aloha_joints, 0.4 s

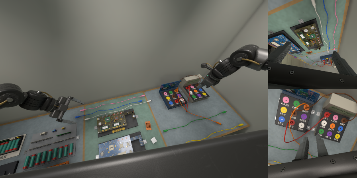R joints 91 74 -102 99 -67 -6 76, 485 -532 234, 23 1 -97, 61 -78 13, 21. L joints 73 66 -93 114 -50 11 20, 420 290 204, 0 -57 -82, 90 -35 24, 110. Torso joints 877. Base. Head -9 53. Camera 124 -11 765, 60 -9 -80, -15 -99 0
[1.274, 1.157, -1.630, 1.987, -0.879, 0.194, 0.352, 1.00, 1.590, 1.286, -1.789, 1.734, -1.162, -0.113, 1.327, 0.19, 0.877, 0.000, 0.000, 0.000, -0.148, 0.921]

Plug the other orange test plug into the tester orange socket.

[1.280, 1.157, -1.635, 1.987, -0.878, 0.195, 0.353, 1.00, 1.759, 1.247, -2.055, 1.783, -1.441, -0.204, 1.318, 0.19, 0.877, 0.000, 0.000, 0.000, -0.148, 0.921]
